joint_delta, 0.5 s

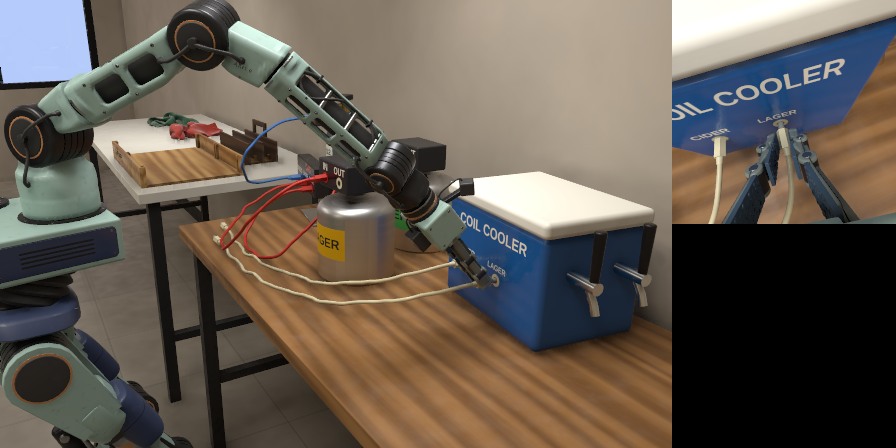R joints 58 58 18 77 28 13 119, 606 -491 107, 61 -20 -77, -31 -95 1, 17. Torso joints 355. Base. Camera -205 -1123 542, 58 75 -32, 79 -61 -1

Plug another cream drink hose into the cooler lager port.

R478513481467500512513483 B500500500
